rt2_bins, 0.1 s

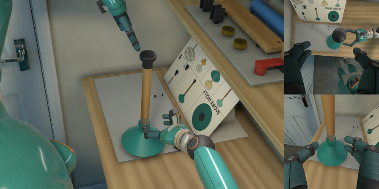R 483 -9 157, 16 90 -41, 98 -17 0, 61, tips 0 -40 145, 12 38 146, -12 38 146. L 457 99 439, 38 -14 -92, -37 -93 -1, 101, tips 0 61 146, 12 -57 147, -12 -58 147. Base. Camera -91 -597 944, 51 59 -63, 77 -63 3

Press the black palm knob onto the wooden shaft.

0 128 124 132 128 128 128 130 128 128 128 128 128 128 128 128 128 126 133 129 128 128 128 43 128 128 128 128 128 128 128 128 128 128 128 128
